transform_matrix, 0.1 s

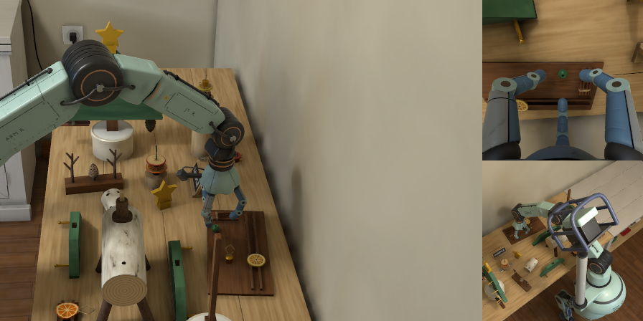R 558 163 63, 0 1 -100, 59 81 1, 60, tips 0 -38 146, 33 19 147, -33 19 146. Base. Camera 312 -1148 1147, 18 80 -57, 98 -16 8
matrix: -0.806 0.592 0.003 0.558 0.592 0.806 0.007 0.163 0.002 0.007 -1.000 0.063; gripper: 0.060; thumb: 0.000 -0.038 0.146; index: 0.033 0.019 0.147; middle: -0.033 0.019 0.146
base: 0.000 0.000 0.000

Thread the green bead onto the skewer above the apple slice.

matrix: -0.806 0.592 0.004 0.557 0.592 0.806 0.006 0.163 0.001 0.007 -1.000 0.062; gripper: 0.057; thumb: 0.000 -0.032 0.147; index: 0.028 0.016 0.147; middle: -0.028 0.016 0.146
